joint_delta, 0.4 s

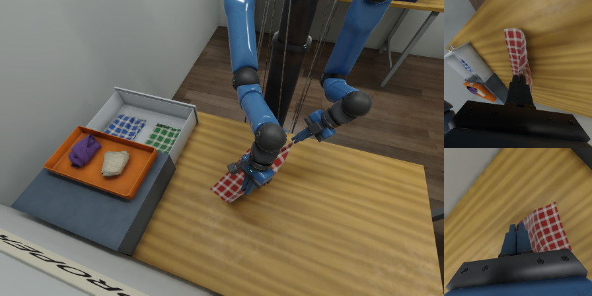R joints -28 37 74 -15 -99 -123, 640 17 216, 30 -13 -94, -54 -84 -6, 6. L joints 9 -8 132 39 -110 -21, 391 131 215, 20 -56 -80, 55 74 -38, 2. Torso joints 748. Base. Camera 909 60 885, -49 -22 -84, -35 94 -4

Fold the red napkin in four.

R490551354523570516499 L503497465415530448501 B500500500
